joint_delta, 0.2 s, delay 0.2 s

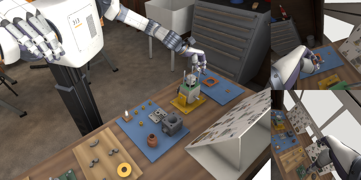R joints 51 117 2 129 -59 86 -145, 293 -345 494, 0 0 -100, 100 0 0, 96, tips 15 -12 123, 21 106 124, 4 106 125, -13 107 122, -28 104 102. L joints 44 36 -54 107 10 -91 117, 618 194 123, 43 -26 -87, -53 -85 -1, 0, tips 15 -36 124, 16 -58 125, 7 -45 65, -10 -41 58, -22 -41 52. Torso joints 801. Base. Camera 659 -577 668, -37 65 -67, 91 41 -10

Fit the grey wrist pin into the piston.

R500500500500499500500500 L483459472646463322558501t501494497i501506498m500500500r500500500l500500500
